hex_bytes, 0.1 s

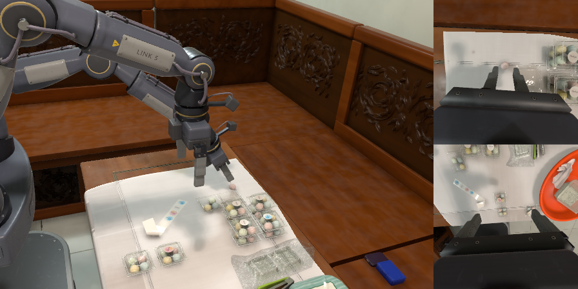R -33 479 772, 0 100 0, 37 0 -93, 110. L 74 713 1110, 47 87 16, 32 0 -95, 32. Camera 774, 3 48 88, 100 -6 0

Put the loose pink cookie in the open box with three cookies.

8008008008008008000007FB801808800800800B6A
